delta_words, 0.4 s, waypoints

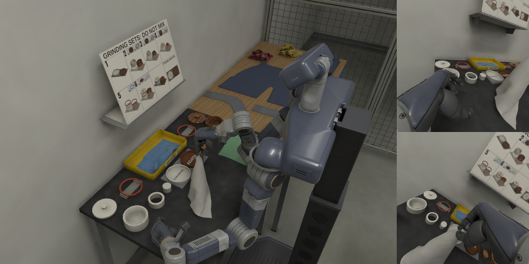R 5 897 985, -26 97 -3, -88 -22 42, 0, tips 15 31 124, 18 46 124, 7 44 67, -10 42 60, -21 41 54. L -97 1071 763, 29 64 71, 86 15 -49, 40, tips 15 -9 124, 15 -84 125, 7 -44 74, -10 -40 66, -21 -39 59. Base. Camera 1170, 0 63 78, 100 -1 0

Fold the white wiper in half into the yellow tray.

R right 0t501504499i500497499m500500500r500500500l500500499 L right 0 close 1t499500500i499501500m500500500r500500500l500500500 B500500500
